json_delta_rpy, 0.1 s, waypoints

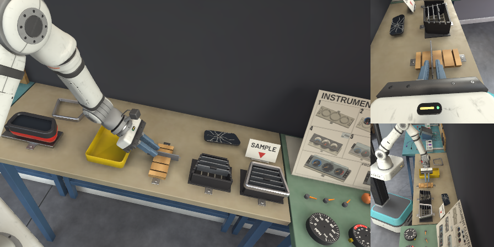R 566 -46 887, 37 -70 -61, -89 -46 -1, 16. Camera 149 -390 1560, 61 36 -70, 60 -79 12

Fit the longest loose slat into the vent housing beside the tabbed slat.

{"arm": {"position": {"x": 0.2, "y": -0.8, "z": 1.3}, "rotation": {"roll": -0.2, "pitch": 0.2, "yaw": 0.4}}}
